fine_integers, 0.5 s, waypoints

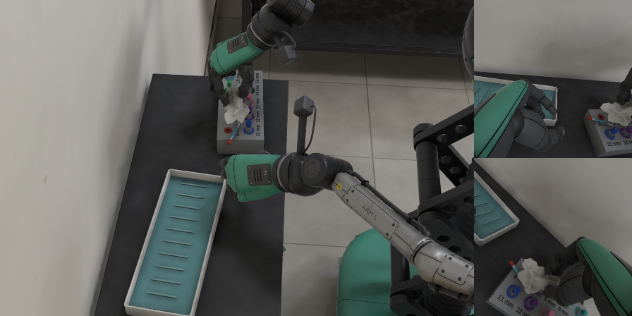R 517 -3 99, 0 0 -100, 98 22 1, 10, tips 13 28 126, 24 54 127, 7 51 128, -10 42 57, -22 41 52. L 477 150 91, 20 -68 -71, -96 -29 0, 11, tips 15 -28 124, 15 -65 125, 6 -44 74, -10 -40 66, -21 -39 59. Base. Camera 385 897 960, 9 -65 -75, -99 -13 0
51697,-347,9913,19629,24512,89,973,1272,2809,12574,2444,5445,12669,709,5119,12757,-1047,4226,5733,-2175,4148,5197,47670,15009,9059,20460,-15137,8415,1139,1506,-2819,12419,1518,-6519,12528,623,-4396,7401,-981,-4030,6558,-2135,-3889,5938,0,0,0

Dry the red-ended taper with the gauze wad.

51699,2122,9313,19609,24578,183,0,1567,4391,12181,2258,4735,12433,577,4250,12315,-1066,4245,5718,-2136,4150,5185,47674,14977,9082,20445,-15152,8388,1225,1496,-2823,12421,1490,-6609,12549,617,-4391,7404,-988,-4111,6458,-2066,-3931,5919,58,16,4
